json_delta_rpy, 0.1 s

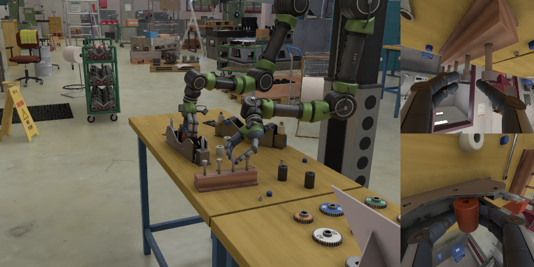R 635 -78 84, 19 51 -84, -9 86 50, 32, tips 0 -24 145, 12 25 146, -12 25 146. L 579 252 106, 74 39 -54, -47 88 0, 31, tips 0 25 145, 12 -23 146, -12 -23 146. Base. Camera 1155 1409 595, -34 -89 -30, -93 36 0

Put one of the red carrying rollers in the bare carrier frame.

{"right": {"position": {"x": 0.2, "y": 0.0, "z": -7.8}, "grip": 0.14}, "left": {"position": {"x": 0.0, "y": 0.3, "z": -0.6}, "grip": 0.25}}
